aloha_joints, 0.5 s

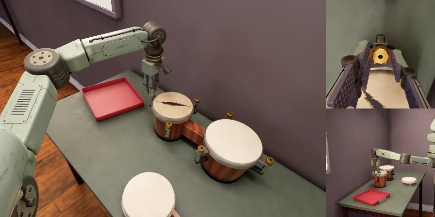R joints -17 103 87 72 -101 -97 -114, 799 -210 182, 0 0 -100, 85 -53 0, 30. Torso joints 618. Base. Camera 122 -303 697, 74 4 -68, 12 -99 7
[-0.291, 1.795, 1.517, 1.251, -1.770, -1.691, -1.987, 0.25, 0.618, 0.000, 0.000, 0.000]

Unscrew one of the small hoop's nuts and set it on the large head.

[-0.295, 1.776, 1.496, 1.260, -1.745, -1.701, -1.706, 0.16, 0.619, 0.000, 0.000, 0.000]
